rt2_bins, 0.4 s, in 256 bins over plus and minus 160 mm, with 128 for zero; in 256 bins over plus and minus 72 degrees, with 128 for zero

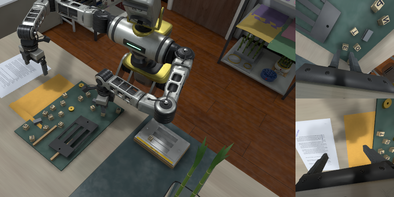R 350 -400 121, 0 0 -100, 3 100 0, 110. L 330 -8 67, 0 0 -100, -95 -32 0, 27. Base. Camera 945 433 1075, -60 -23 -77, -49 86 13

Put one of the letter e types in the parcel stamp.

0 128 128 128 128 128 128 0 128 127 118 129 128 128 192 128 128 128
